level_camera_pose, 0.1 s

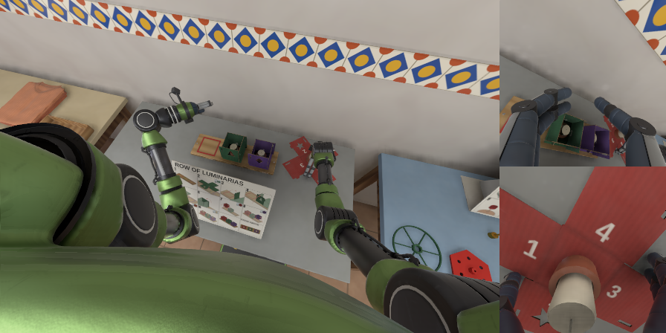R 340 907 480, 0 100 0, -41 0 -91, 126, tips 0 -94 133, 12 91 135, -12 91 135. L -182 572 558, 41 54 73, 85 -51 -11, 33, tips 0 26 145, 12 -24 146, -12 -24 146. Base. Camera 908, 0 90 44, 100 0 0
R585727370500600500459500409126t500500500i500500500m500500500 L454643390541554573585449489033t500500500i500500500m500500500 B500500500

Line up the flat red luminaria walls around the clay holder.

R585729362500600500446500416126t500509505i500496502m500493504 L454643390541554574585449489033t500500499m500499500
